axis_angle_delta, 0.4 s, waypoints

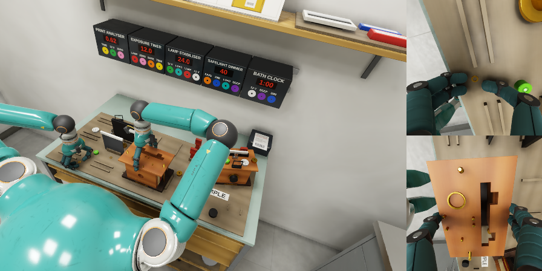R 398 7 135, -1 -1 -100, 100 0 -1, 118, tips 0 -67 147, 12 68 148, -12 68 148. L 329 305 8, 0 0 -100, 96 -30 0, 23, tips 0 20 129, 12 -19 130, -12 -19 130. Base. Camera -101 -327 823, 72 15 -68, 32 -94 13

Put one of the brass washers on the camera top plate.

right position: 0.0 0.0 0.0; gripper: 11.9; thumb: 0.0 -0.2 0.0; index: 0.0 0.1 0.0; middle: 0.0 0.1 0.0
left position: 0.0 0.0 0.0; gripper: 1.3; thumb: 0.0 -0.5 0.0; index: 0.0 0.5 0.0; middle: 0.0 0.6 0.0
